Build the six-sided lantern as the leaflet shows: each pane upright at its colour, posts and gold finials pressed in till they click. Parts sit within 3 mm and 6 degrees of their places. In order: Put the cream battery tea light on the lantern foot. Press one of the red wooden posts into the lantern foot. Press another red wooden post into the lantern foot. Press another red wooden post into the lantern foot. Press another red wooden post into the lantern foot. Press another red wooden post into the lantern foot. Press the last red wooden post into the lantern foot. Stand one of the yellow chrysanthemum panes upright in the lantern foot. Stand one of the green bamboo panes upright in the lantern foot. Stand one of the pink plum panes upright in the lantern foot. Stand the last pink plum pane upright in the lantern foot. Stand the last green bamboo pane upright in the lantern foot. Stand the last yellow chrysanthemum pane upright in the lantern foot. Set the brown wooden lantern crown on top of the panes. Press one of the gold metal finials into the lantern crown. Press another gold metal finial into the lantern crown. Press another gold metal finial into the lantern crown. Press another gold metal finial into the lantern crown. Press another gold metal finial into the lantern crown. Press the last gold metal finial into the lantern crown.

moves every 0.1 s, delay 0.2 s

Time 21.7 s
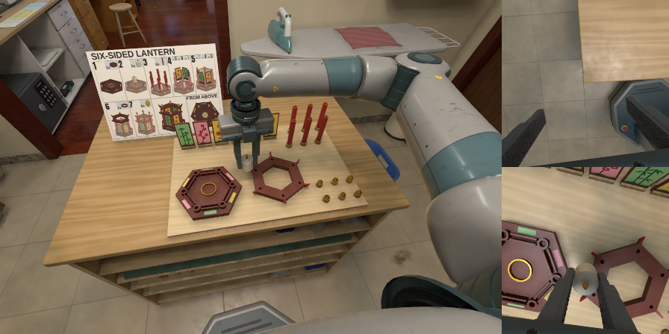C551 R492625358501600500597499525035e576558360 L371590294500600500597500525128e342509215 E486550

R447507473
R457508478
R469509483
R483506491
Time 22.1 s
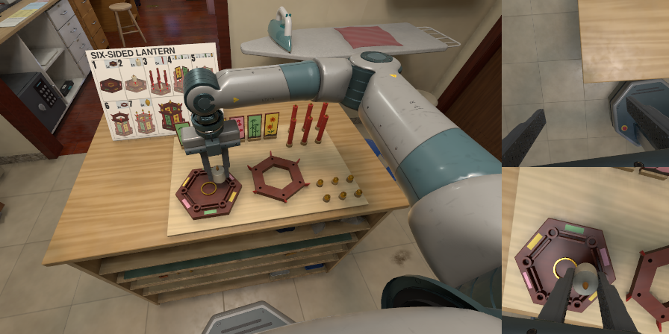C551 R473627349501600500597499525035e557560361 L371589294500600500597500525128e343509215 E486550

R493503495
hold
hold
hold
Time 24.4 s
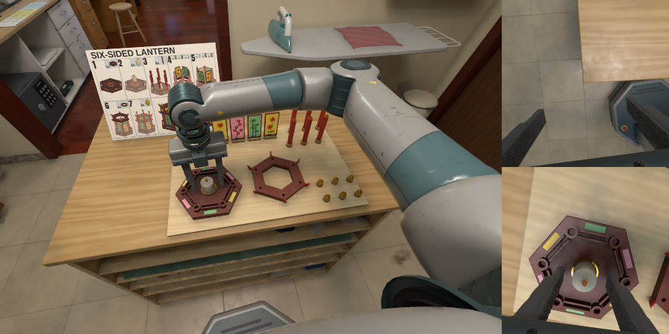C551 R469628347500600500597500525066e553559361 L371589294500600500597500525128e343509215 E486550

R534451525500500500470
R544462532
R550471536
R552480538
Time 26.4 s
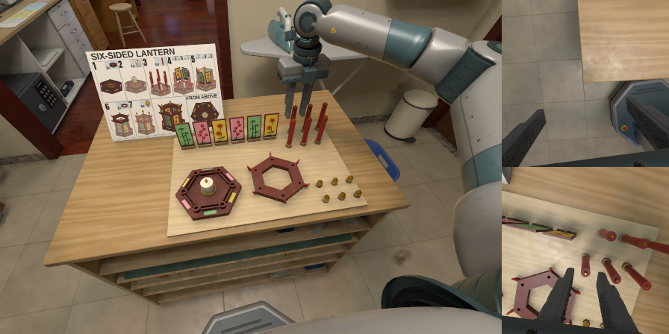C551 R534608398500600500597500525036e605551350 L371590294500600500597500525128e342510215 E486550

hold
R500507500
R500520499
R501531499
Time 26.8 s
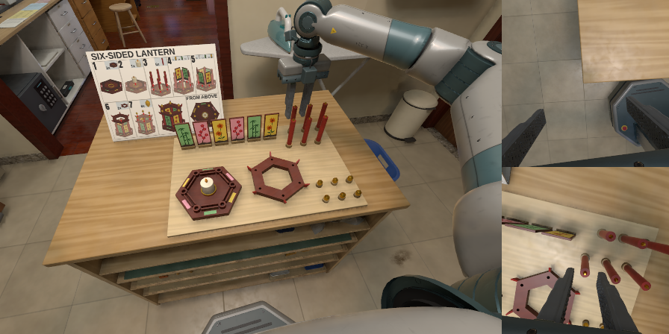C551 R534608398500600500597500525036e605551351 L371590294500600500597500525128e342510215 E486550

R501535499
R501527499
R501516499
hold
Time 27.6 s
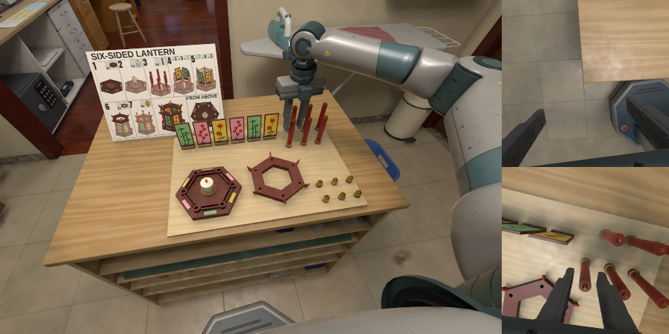C551 R534621398500600500597500525036e605557350 L371590294500600500597500525128e342510215 E486550

R501499499
R501492499
R501480499e499489501
R494470498e495484503
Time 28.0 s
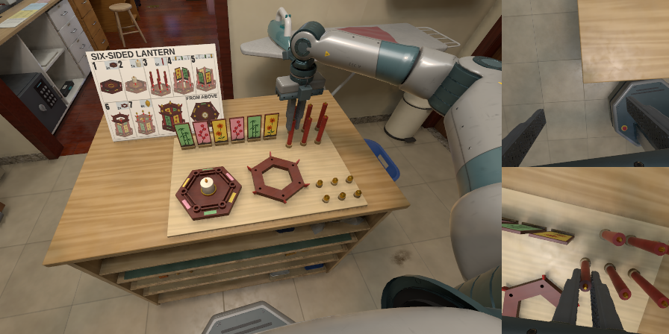C551 R534621398500600500597500525015e605557350 L371590294500600500597500525128e342510215 E486550

R484467494e487482507
R468470488
R454473482
R444478477
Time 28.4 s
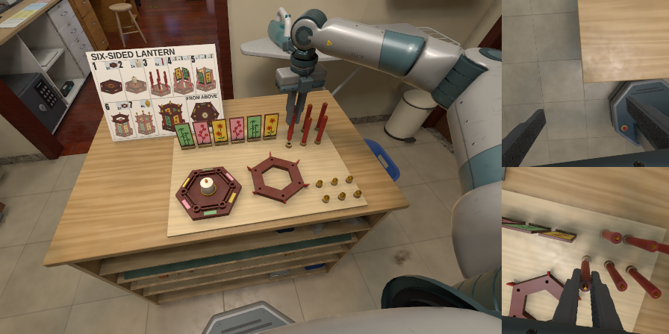C551 R531612397500600500597500525015e602551352 L371590294500600500597500525128e342510215 E486550

R439481473
R439485470
R439488468
R440490465
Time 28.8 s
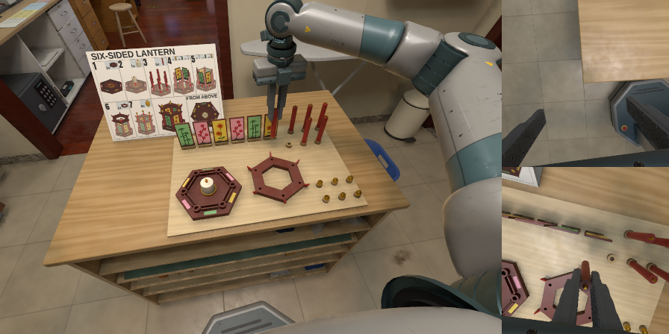C551 R513605389501600500597499525015e588548357 L371590294500600500597500525128e342509215 E486550

R441492464
R442493462
R443495461e448495506
R444498459e447496504
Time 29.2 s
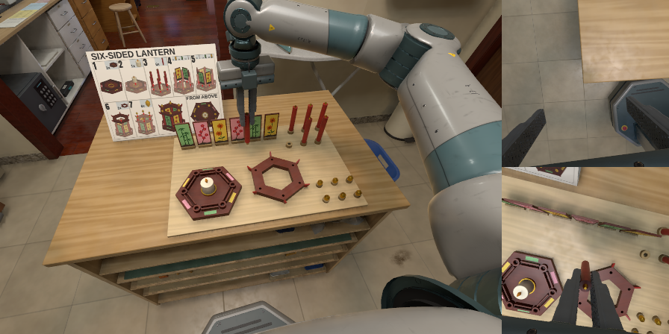C551 R494602379501600500597499525015e576547360 L371590294500600500597500525128e342510215 E486550

R445500458e448498502
R446503456e447500499
R447506455
R451512454
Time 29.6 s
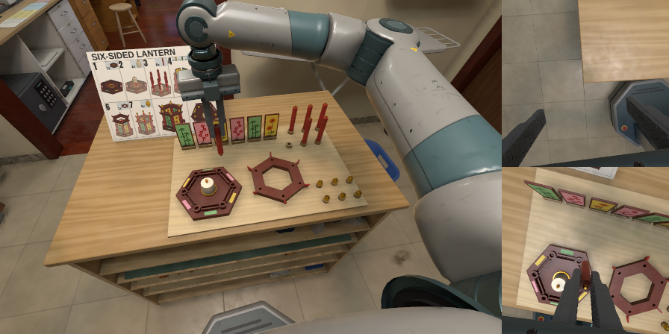C551 R472602364501600500597499525015e554546362 L371591294500600500597500525128e342510215 E486550

R455516456
R465521462
R476525473
R488521485
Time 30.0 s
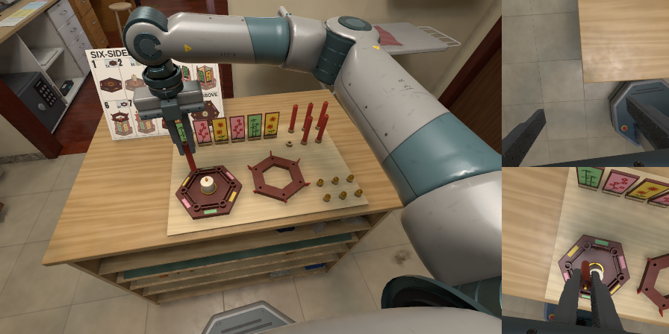C551 R456604349501600500597499525015e538546360 L371589294500600500597500525128e343509215 E486550

R496513493
hold
hold
hold
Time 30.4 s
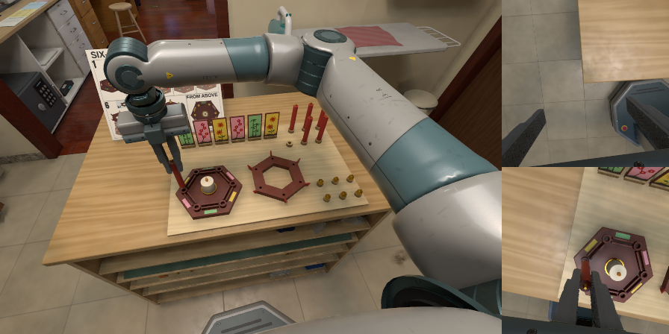C551 R451611344500600500597500525015e534549359 L371589294500600500597500525128e343509215 E486550

R501502499
R501505499
R501509499
R501511499
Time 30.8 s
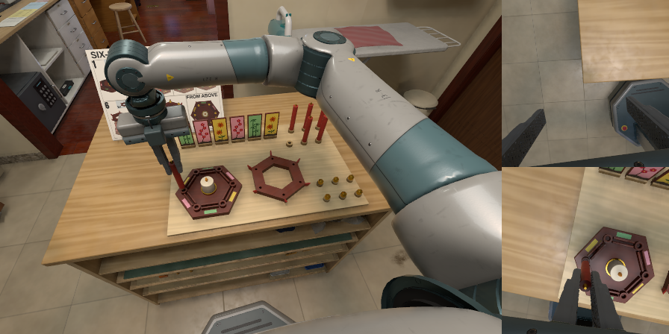C551 R451612344500600500597500525015e534550359 L371589294500600500597500525128e343509215 E486550

R501513499
R501513499
R501509499
hold
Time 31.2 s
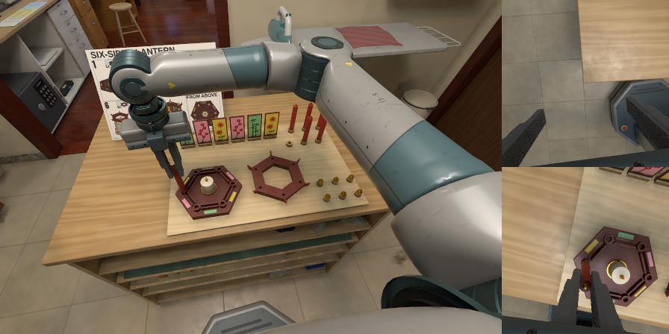C551 R451616344501600500597499525016e534552359 L371589294500600500597500525128e343509215 E486550

R501502499
R501498499
hold
R501497499
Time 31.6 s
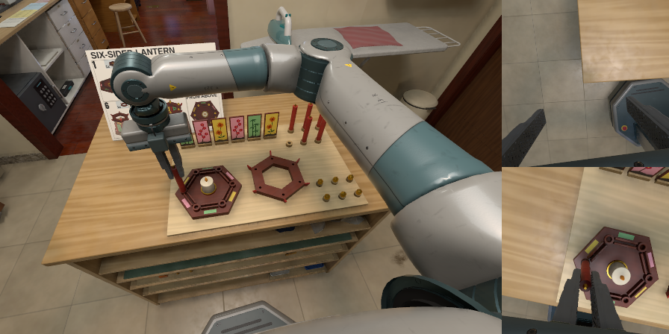C551 R451616344500600500597500525015e534552359 L371589294500600500597500525128e343509215 E486550

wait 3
R501499499
R501500499500500500520
hold
hold
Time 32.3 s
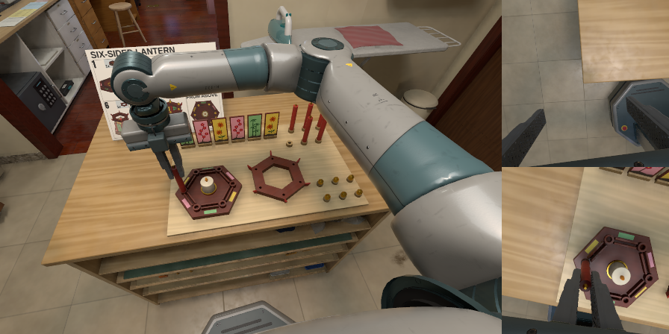C551 R451616344500600500597500525015e534552359 L371589294500600500597500525128e343509214 E486550

hold
R501497499
R502483499
R503466500
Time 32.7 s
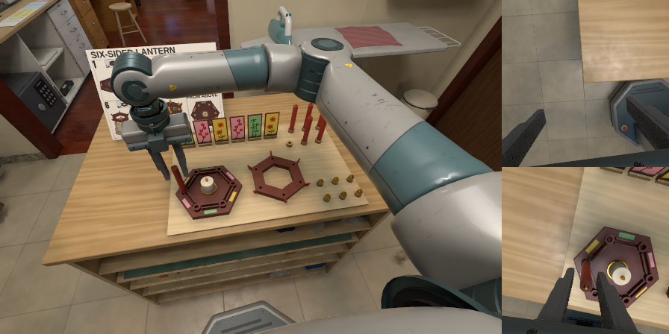C551 R451616344500600500597500525035e534552359 L371589294500600500597500525128e343509215 E486550

R512454505
R522452511
R537459520
R547467526
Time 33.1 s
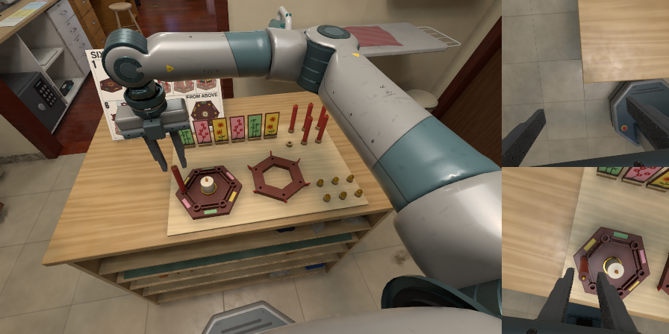C551 R454603346500600500597500525035e537545360 L371589294500600500597500525128e343509215 E486550

R556478531
R559485532
R560492533
R560495533
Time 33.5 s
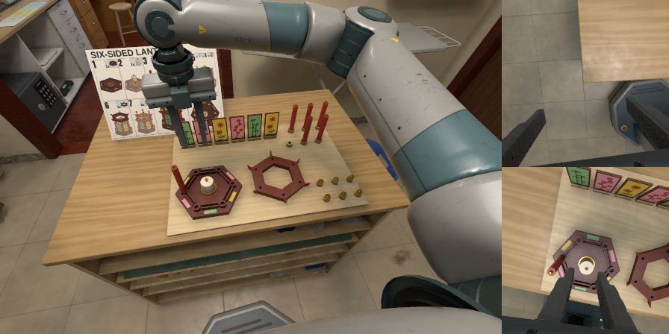C551 R470594355500600500597500525035e554541361 L371589294500600500597500525128e343509215 E486550

R560499533
R561501533
R561504534
R561506534
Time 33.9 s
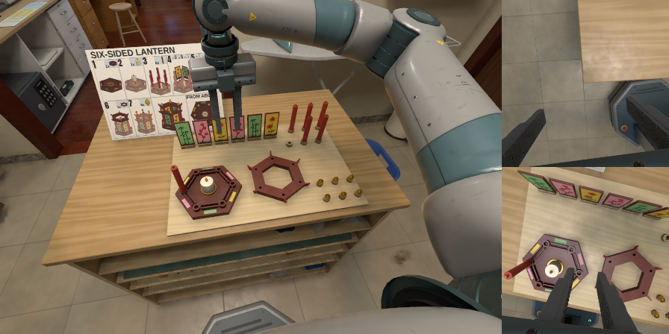C551 R490594367500600500597500525035e574542360 L371589294500600500597500525128e343509214 E486550

R561508533e550506487
R561509533
R560510533
R560511533
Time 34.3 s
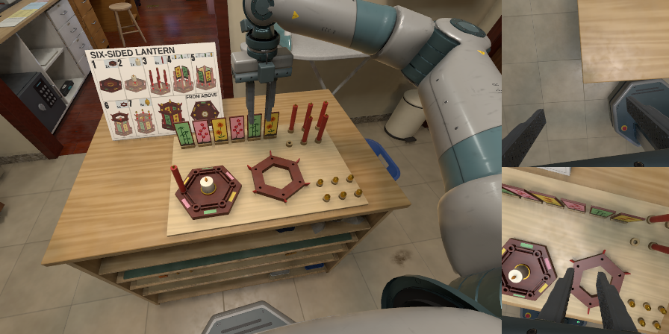C551 R508596377500600500597500525035e587544357 L371589294500600500597500525128e342509214 E486550

R560512533
R559514532
R556515531
R552516529
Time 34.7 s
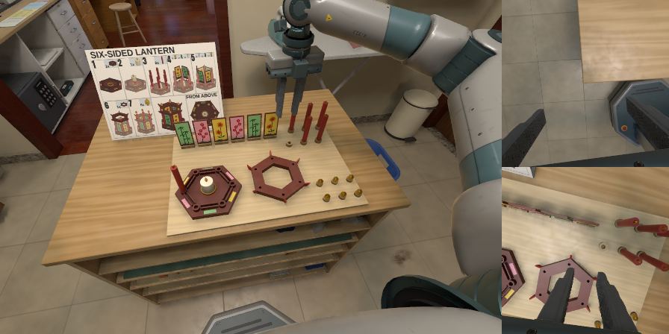C551 R530601390500600499597500525035e604548351 L371589294500600500597500525128e342509214 E486550

R543515523
R532514517
R518509509
R509504504
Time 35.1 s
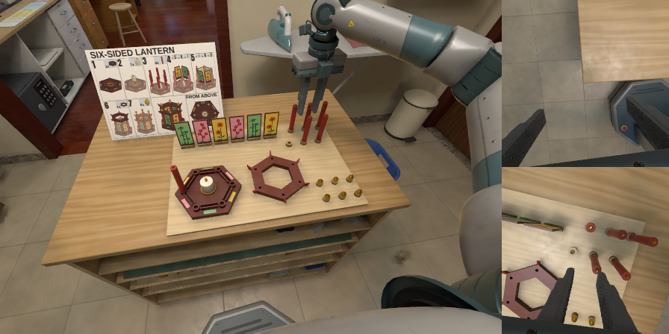C551 R546606399500600499597500525035e612550347 L371589294500600500597500525128e342509214 E486550

hold
hold
R500499499
hold
hold
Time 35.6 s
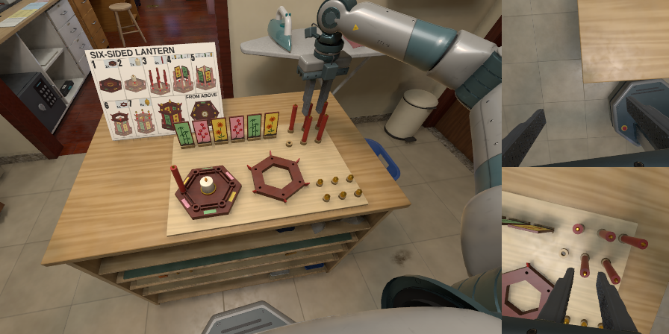C551 R548607400500600500597500525035e613551346 L371589294500600500597500525128e342509214 E486550

hold
R499499499
hold
hold
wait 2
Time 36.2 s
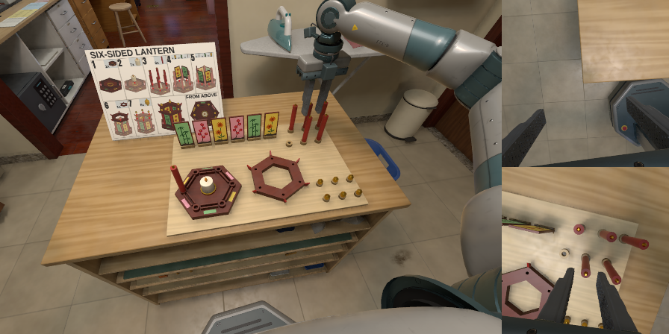C551 R547607400500600500597500525035e612551346 L371589294500600500597500525128e342509215 E486550

R501514499
R501527499
R501536499e501513499
R501532499
R501521499
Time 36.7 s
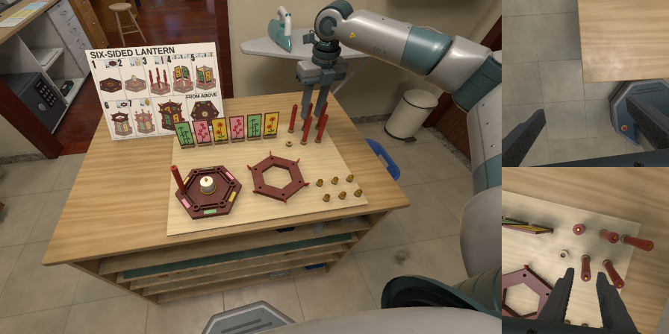C551 R547614400500600500597500525035e613554346 L371589294500600500597500525128e342509215 E486550

R500510498
R500502499
R500499499500500500464
hold
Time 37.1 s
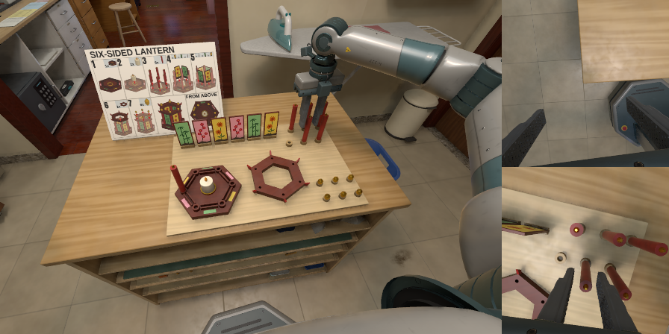C551 R547620400500600500597500525035e613555346 L371588294500600500597500525128e342509214 E486550

hold
hold
R501497499
R501487499
R500476498
